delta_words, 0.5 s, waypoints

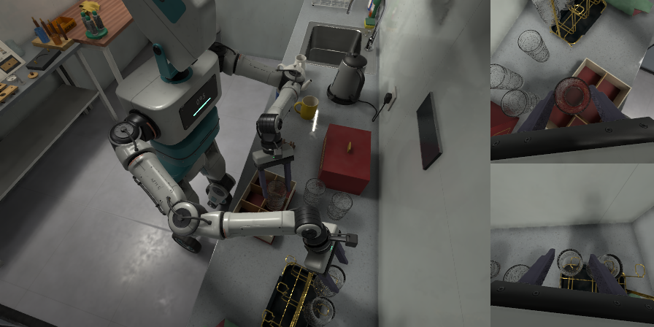R 259 810 185, 46 85 -26, -49 0 -87, 76. L 103 830 473, 13 91 -40, -95 0 -31, 76. Base. Camera 1000, -1 81 58, 100 1 0

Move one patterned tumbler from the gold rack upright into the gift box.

R left 3 down 43 away 1 open 15 L down 60 near 1 tipaway 0 close 9
